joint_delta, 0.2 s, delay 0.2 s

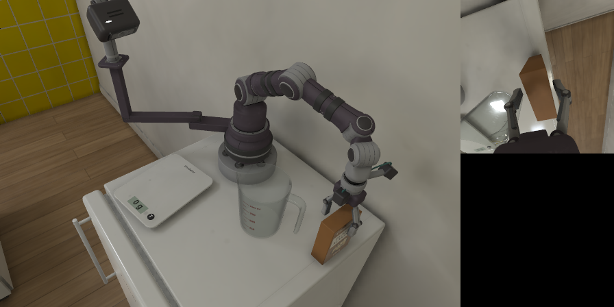R joints -33 51 23 66 38 60 60, 252 217 107, 0 0 -100, 71 70 0, 57. Camera 707 43 680, -73 -10 -67, -14 99 1

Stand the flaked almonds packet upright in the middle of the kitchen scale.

R502505503502498492502475
